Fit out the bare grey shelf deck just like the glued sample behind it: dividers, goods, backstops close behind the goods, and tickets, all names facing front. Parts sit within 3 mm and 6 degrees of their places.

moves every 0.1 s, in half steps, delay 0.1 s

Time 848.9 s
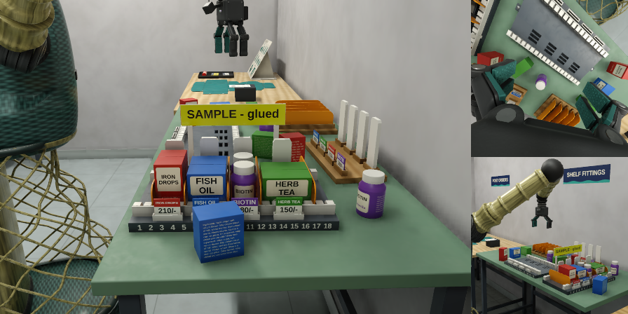C519 R496524541500600499465501593112e438435441

hold
R503492507
R508482515
R521484537
R536500560500502500500
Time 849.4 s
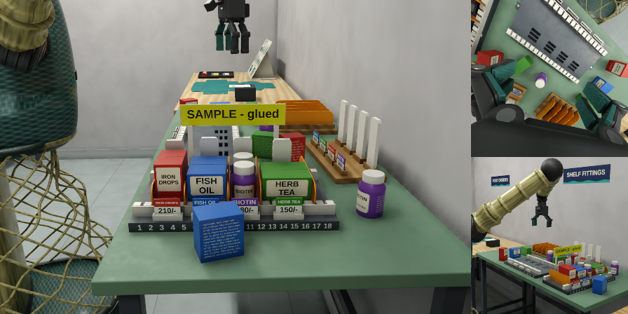C519 R497521543500600500465500594112e438434442

R549520580500506500500e550490584
R557534593500510500488e560498600
R561542596500512500500e561504606
R560544598502512498466e559510608
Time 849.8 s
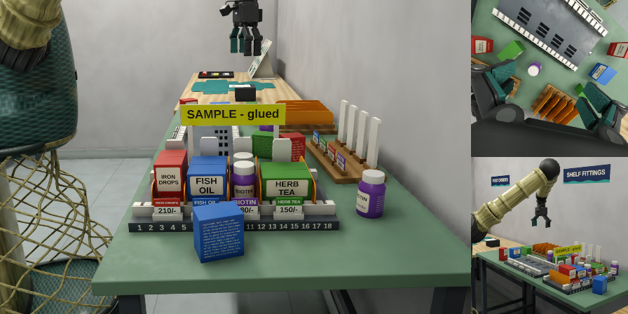C519 R508526561499600499470501595108e449432460

R560544598502512498500e555516607
R560544598502514498468e553522609
R562544600502514498500e549530608
R562546598500512498469e545536608
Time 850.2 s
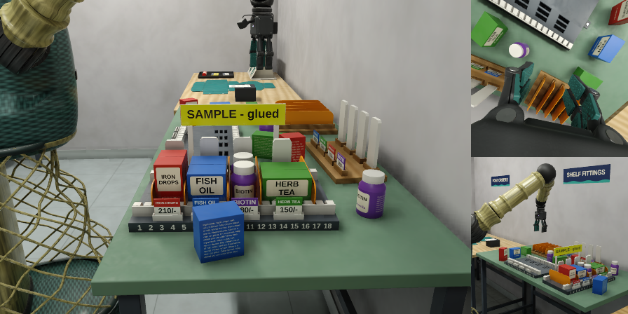C519 R522535582499600499479501598056e461435484

R560546598500512498500e541542607
R560544598502514498488e537546605
R561544596502514498500e533552604
R561544594502512498500e529558605
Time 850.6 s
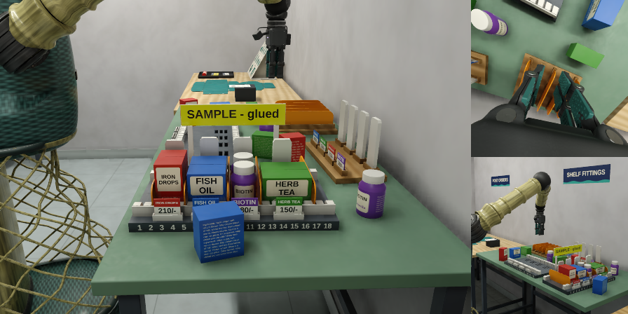C519 R535545603499600499488501599030e470444508

R561546594500512498500e525566607
R561546596500512498500e518574608
R556550587502510498500e516578599
R544554569e510574580
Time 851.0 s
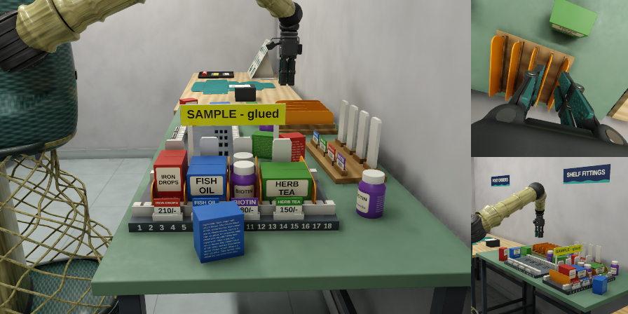C519 R549555624499600499497501600030e476459533

R530550545501502496500e508560556
R515544520501502496500
R505530505
R502514500
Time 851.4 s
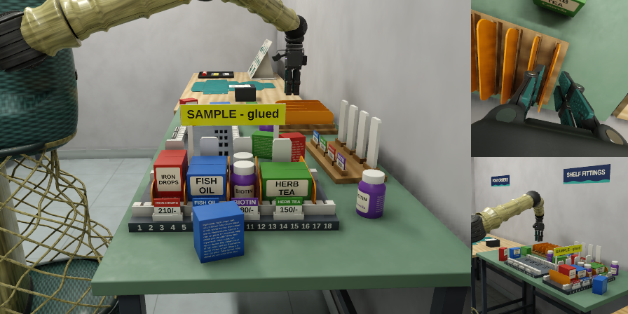C519 R554565632500600499499501600030e478473546

R500504500
hold
hold
R500500498
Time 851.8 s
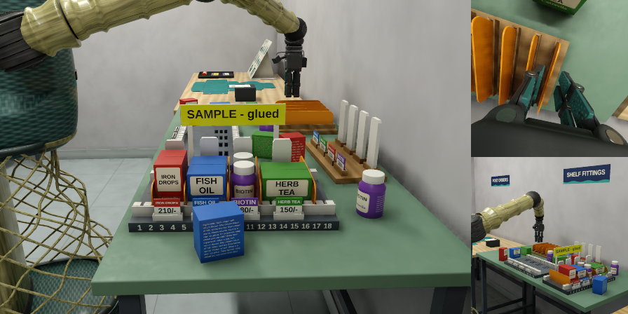C519 R554566632500600500499500600030e479473546

hold
R500502500
R502510502
R504518503500498500500
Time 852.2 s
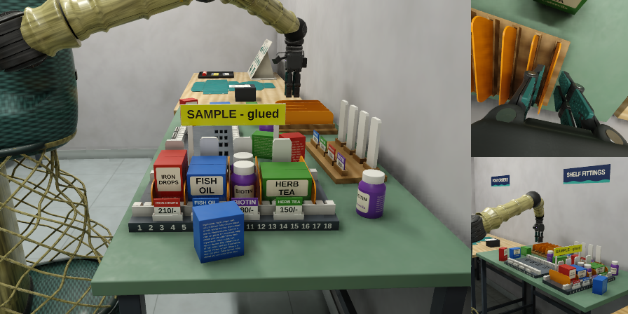C519 R554566632500600500499500600030e479473546

R502528500
R500534500
R500538500
R500538500
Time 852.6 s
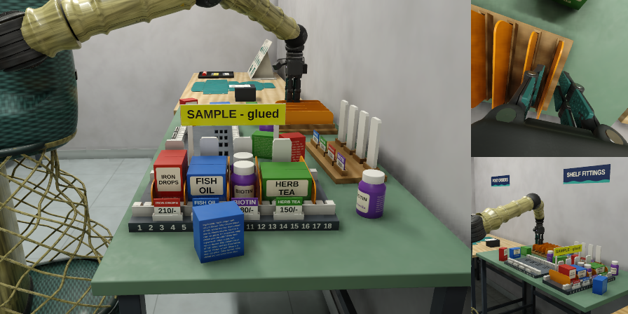C519 R555573632500600500498500600030e479477547

R498526500
R498510500
hold
R500498500498500500470
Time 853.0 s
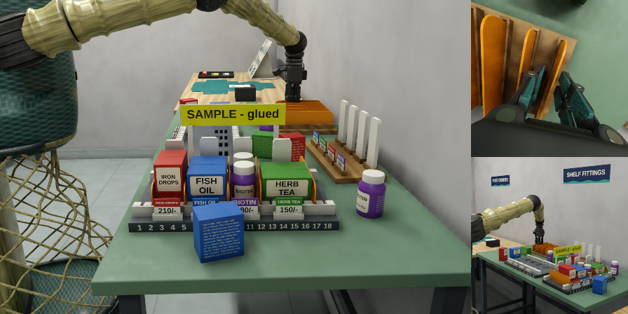C519 R555578632500600500498500600030e480479548

hold
R500500502500500500500
hold
hold
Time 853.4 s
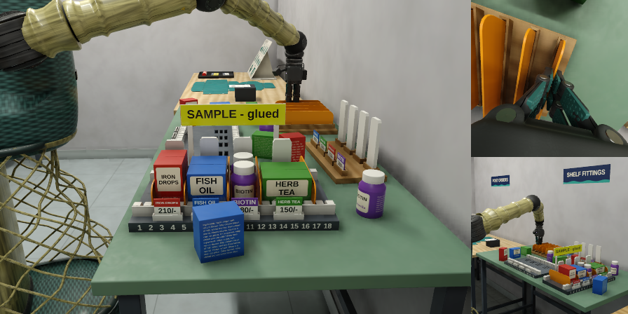C519 R555578632500600499498501600002e480480548

hold
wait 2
R500478500
R498456500
R494434497e494466483
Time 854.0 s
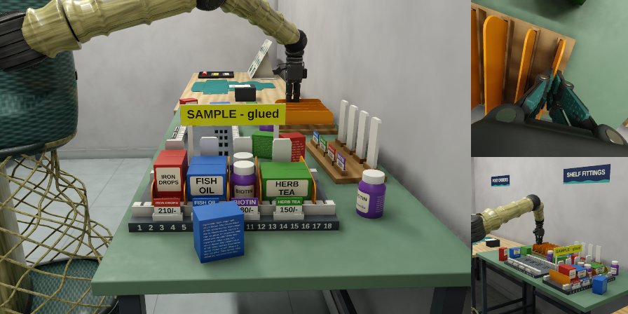C519 R555575632500600499498501600002e479479548

R485428492
R463430476
R435444462
R415458447e481414420
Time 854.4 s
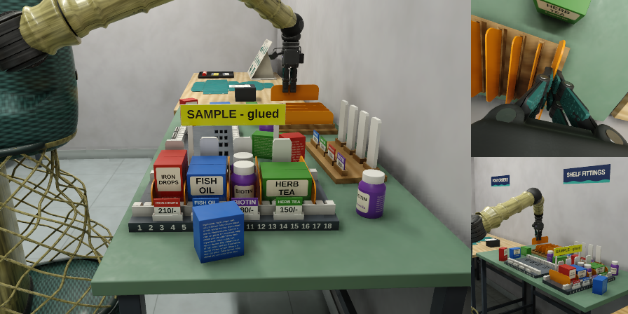C519 R549561628501600499498501600002e478467542

R402472439e478420414
R396486436500498502500e476426418
R394492436e473434423
R394494436e470440429
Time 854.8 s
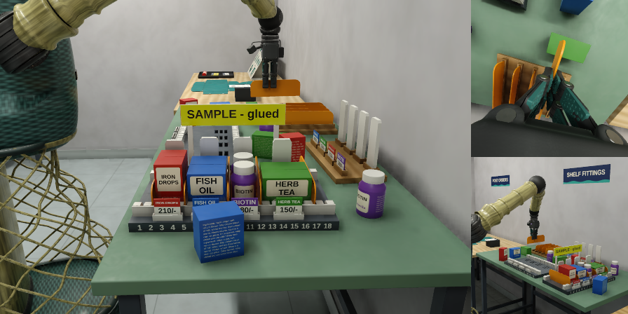C519 R528556615501600500498500600002e472449524

R395496434e468444433
R395498434e467448436
R395500434e465452438
R395500434e464454442
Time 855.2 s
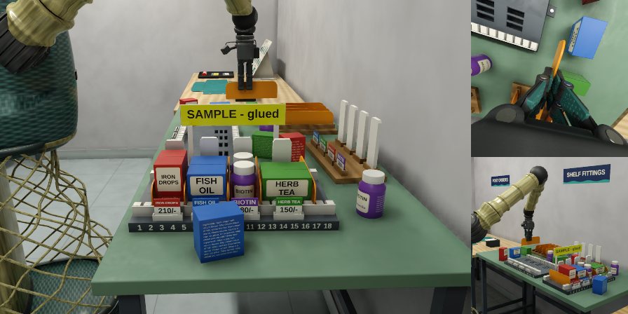C519 R505555601501600500498500600002e465436509

R395502432498498502500e462458444
R397508434e463462452
R400518437e465468461
R417530449e477478476
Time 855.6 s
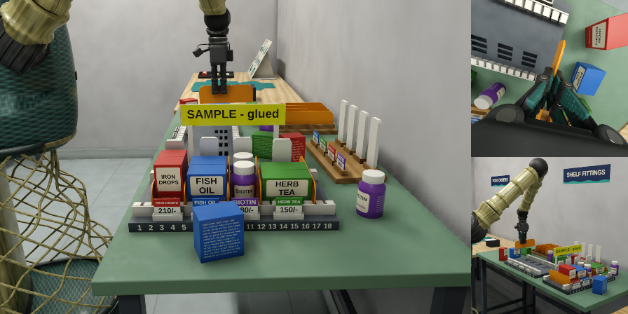C519 R483556587501600500497500600002e456426497

R437542460e491492495
R465548479e507504509
R485544492e513510518
R496528499500500500500e510508514
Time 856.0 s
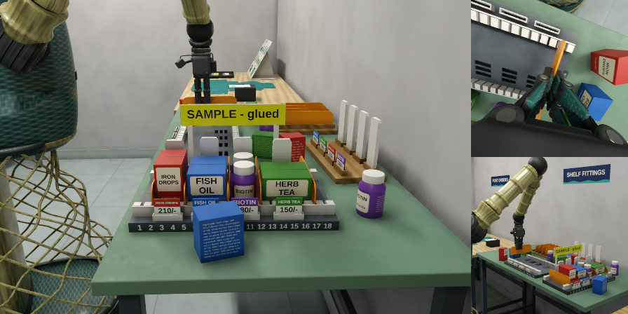C519 R471565580500600499497501600002e454423496

hold
R498500500
hold
hold
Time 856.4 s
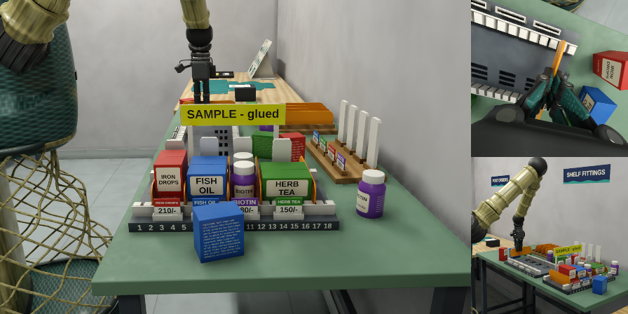C519 R471568580500600500497500600002e455425497

R502500500
hold
hold
R500512500
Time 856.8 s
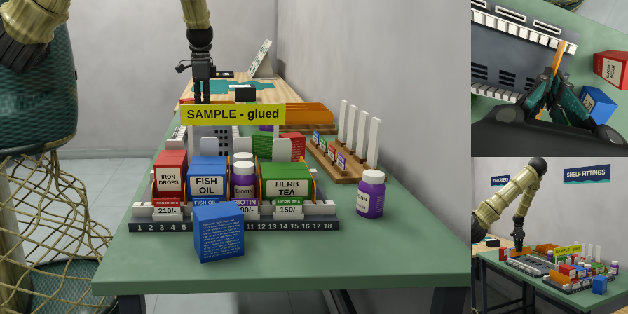C519 R471568580500600500497501600002e455425497

R500524500498502502500
R500526500
R498522502
R498520502e511510510
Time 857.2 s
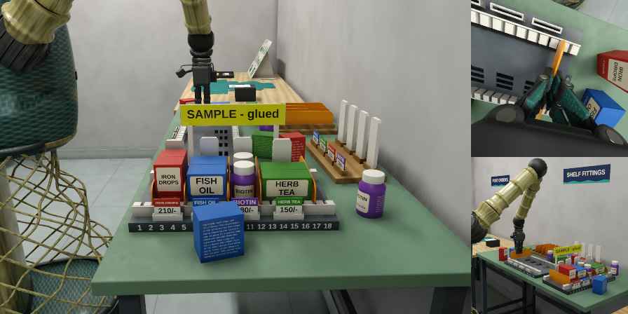C519 R471572579499600498498502600002e457426500

R500522500
R502524500
R500522500
R498512500
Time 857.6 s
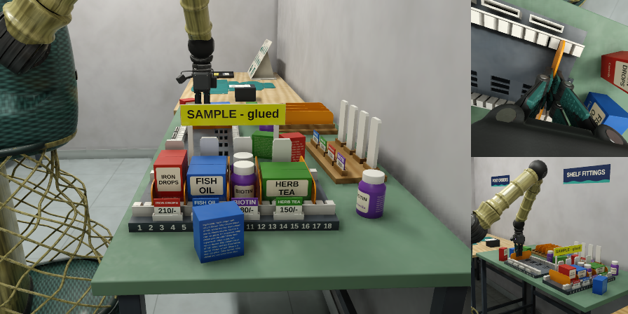C519 R471577579499600499498501600002e459428503

hold
hold
R500504500
R500502502500500498510
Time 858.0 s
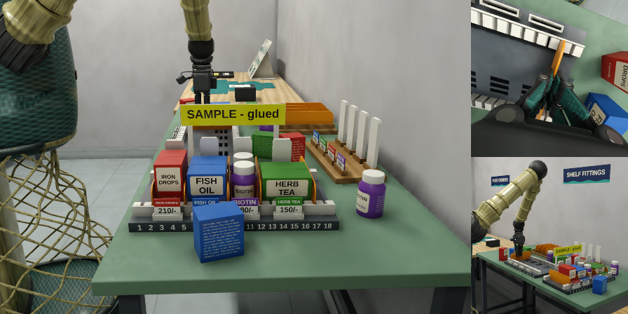C519 R471577579499600499498501600002e459429503

hold
hold
hold
hold
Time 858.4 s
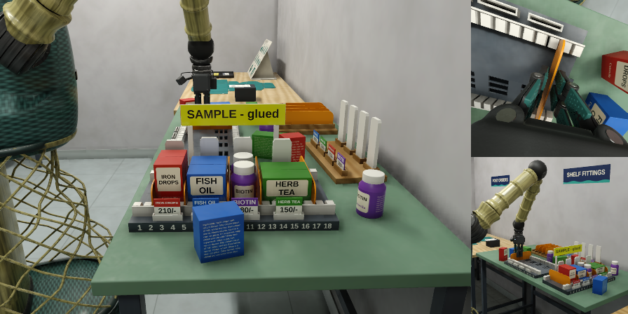C519 R471578580500600499498501600016e459428504

hold
R500498500
hold
hold
R498478500
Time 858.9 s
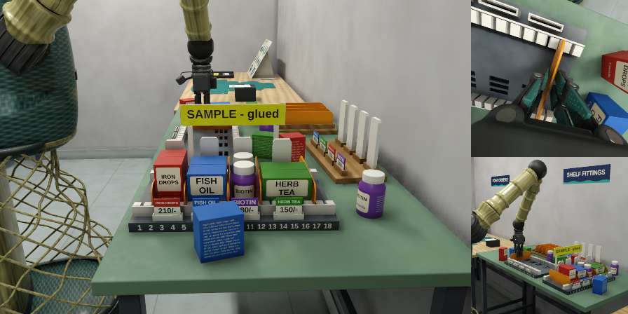C519 R471577580500600499498501600016e459428504

R500456500e486486470
R507444505e485488463
R521444511e488492472
R553456526e504506488
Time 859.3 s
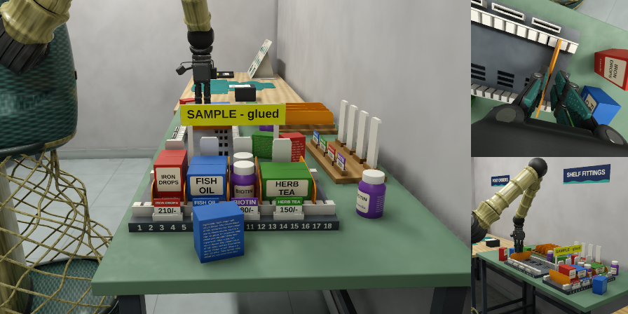C519 R472568580500600499498501600016e456426499

R583468543e521522507
R602482551e533536523
R613488555500502500505e537542534
R615492555e539546540
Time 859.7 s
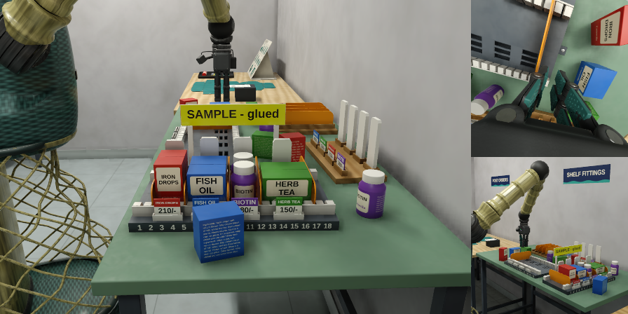C519 R491562589499600499498501600016e460430499

R615494557500500498508e536548546
R615494555e535548550
R615494555500500498504e533550553
R615494555e532554557
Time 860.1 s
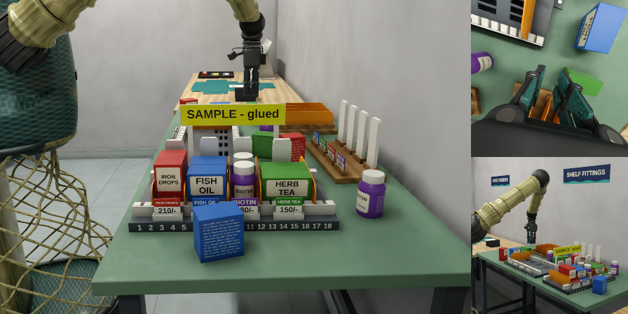C519 R516560601499600498498502600029e468440509

R615494555502502498500e529558561
R617494556e528562569
R611500555e524566572
R594510546501500496500e520566568
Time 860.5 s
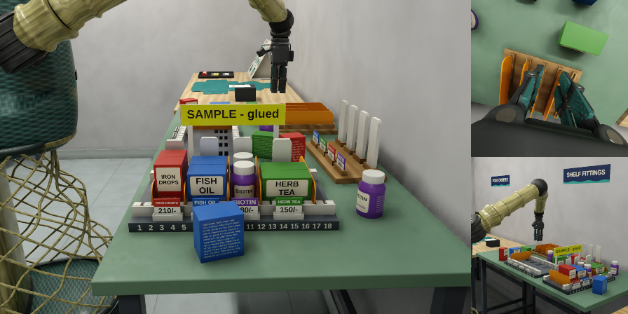C519 R541558613499600499499501600030e475454522

R574520535e516560557
R545530521e513546538
R519534511e508528517
R504526503
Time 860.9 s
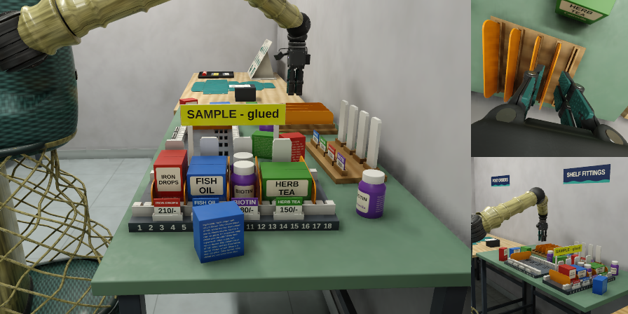C519 R555563619499600499499501600030e479467535

hold
R500500500
hold
hold
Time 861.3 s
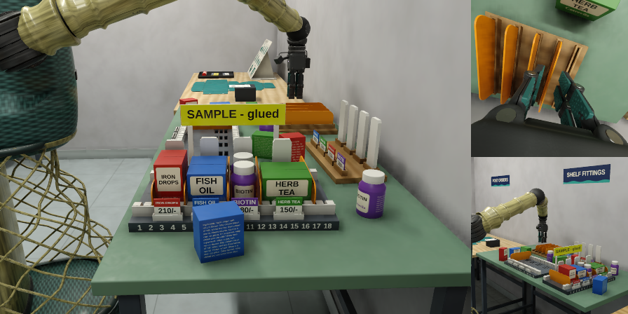C519 R555565620500600499499501600030e480469535

R500510502
R499522504
R499532504
R500536502
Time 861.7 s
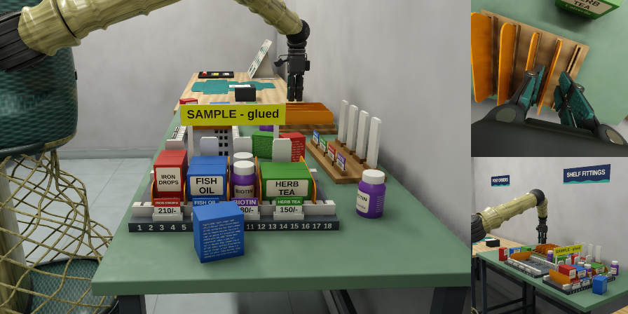C519 R555569620500600499499501600030e480470536

R500540500
R500538500
R500526500
R498512500
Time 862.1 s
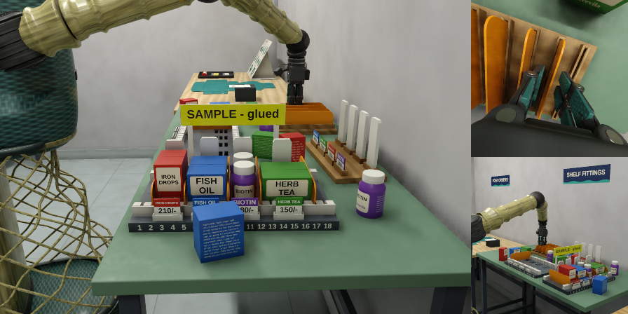C519 R555577620500600499499501600030e481474537

R498502500
hold
R500498502500500500470
hold
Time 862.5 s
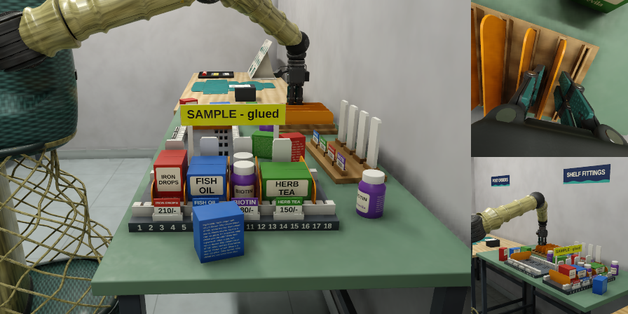C519 R555578620500600499499501600030e481475538

hold
hold
hold
hold
R500480500e499494492
